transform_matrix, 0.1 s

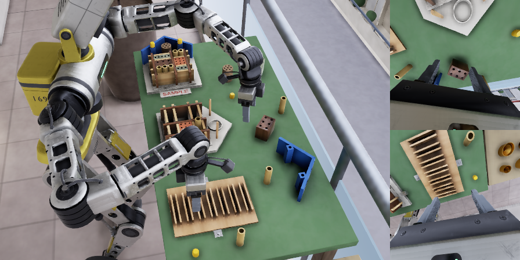R 413 -330 172, 0 0 -100, 20 -98 0, 76. L 560 47 117, 7 -4 -100, 25 97 -2, 71. Base. Camera 487 -951 1112, -7 67 -74, 100 9 -2
right matrix: 0.980 0.201 -0.002 0.413 0.201 -0.980 -0.002 -0.330 -0.002 0.001 -1.000 0.172; gripper: 0.076
left matrix: -0.966 0.248 0.070 0.560 0.246 0.968 -0.043 0.047 -0.078 -0.024 -0.997 0.117; gripper: 0.071
base: 0.000 0.000 0.000

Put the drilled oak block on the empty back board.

right matrix: 0.980 0.201 -0.003 0.413 0.201 -0.980 -0.001 -0.330 -0.003 0.000 -1.000 0.171
left matrix: -0.915 0.389 0.106 0.606 0.386 0.921 -0.052 0.052 -0.118 -0.007 -0.993 0.109; gripper: 0.080
